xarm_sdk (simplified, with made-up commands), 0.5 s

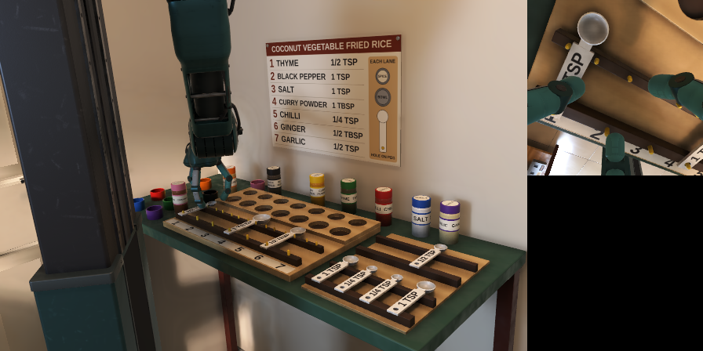R 30 517 75, 2 -2 -100, 62 -78 3, 62, tips 0 -38 152, 35 20 152, -35 20 152. Base. Camera 109 -698 479, 6 96 -28, 99 -8 -7
arm.set_servo_cartesian([29.7, 516.8, 74.7, 178.2, -0.3, 38.7])
arm.set_gripper_position(358)
arm.move_thumb(0.0, -37.5, 152.4)
arm.move_index(34.9, 20.2, 152.3)
arm.move_middle(-35.0, 20.2, 151.9)
base.move(0.0, 0.0, 0.0)

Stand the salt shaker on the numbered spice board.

arm.set_servo_cartesian([162.7, 458.6, 100.6, 178.4, -4.6, 40.6])
arm.set_gripper_position(341)
arm.move_thumb(0.0, -37.6, 152.4)
arm.move_index(33.4, 19.4, 152.2)
arm.move_middle(-33.4, 19.4, 152.1)
base.move(0.1, 0.0, 0.0)
